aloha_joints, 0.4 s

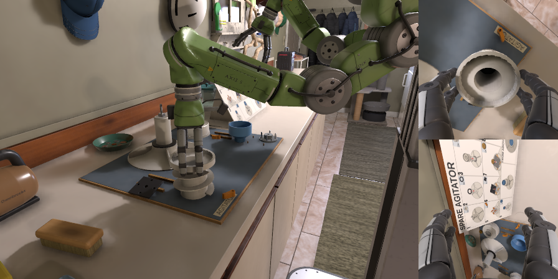R joints 17 -32 94 77 129 148 -72, 488 -287 1225, 47 0 -88, -88 1 -47, 126, tips 18 -74 147, 18 74 147, -18 74 147, -18 -74 147. L joints 26 -27 71 69 118 149 33, 406 357 1018, 0 1 -100, -51 86 0, 107, tips 19 62 147, 18 -61 147, -18 -61 147, -18 60 147. Torso joints 841. Base. Camera 79 870 1299, 44 -82 -36, -89 -46 -3
[0.455, -0.473, 1.243, 1.210, 2.067, 2.607, 0.574, 0.85, 0.019, 0.062, 0.147, 0.018, -0.061, 0.147, -0.018, -0.061, 0.147, -0.018, 0.060, 0.147, 0.302, -0.554, 1.646, 1.346, 2.249, 2.576, -1.249, 1.00, 0.018, -0.074, 0.147, 0.018, 0.074, 0.147, -0.018, 0.074, 0.147, -0.018, -0.074, 0.147, 0.841, 0.000, 0.000, 0.000]

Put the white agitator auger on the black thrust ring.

[0.455, -0.474, 1.244, 1.210, 2.067, 2.607, 0.574, 0.67, 0.018, 0.029, 0.146, 0.018, -0.018, 0.144, -0.018, -0.016, 0.143, -0.018, 0.015, 0.143, 0.302, -0.555, 1.646, 1.347, 2.249, 2.576, -1.249, 1.00, 0.018, -0.074, 0.147, 0.018, 0.074, 0.147, -0.018, 0.074, 0.147, -0.018, -0.074, 0.147, 0.841, 0.000, 0.000, 0.000]
